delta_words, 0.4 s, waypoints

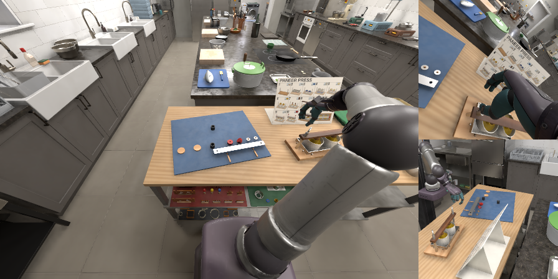R 471 446 529, 0 100 1, -2 -1 100, 39, tips 15 20 124, 24 74 126, 6 74 125, -10 40 66, -21 39 60. Base. Head 0 48. Camera 1511, 0 74 67, 100 0 0

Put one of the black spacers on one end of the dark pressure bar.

R left 160 down 45 near 2 cw 9 close 1t500499500i500500500m500500501r500501499l500500499 B500500500
